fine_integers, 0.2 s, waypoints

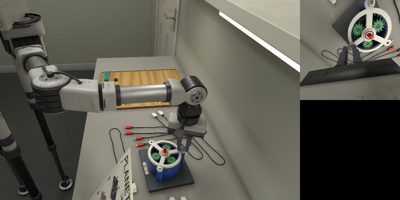R 766 -328 93, 0 -1 -100, -95 32 0, 15. Base. Camera 587 -802 641, 11 80 -59, 99 -12 2
76634,-32772,9302,18291,-25473,114,1534,0,0,0

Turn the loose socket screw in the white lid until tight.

76607,-32757,9295,24190,-19989,133,1534,-14,4,1
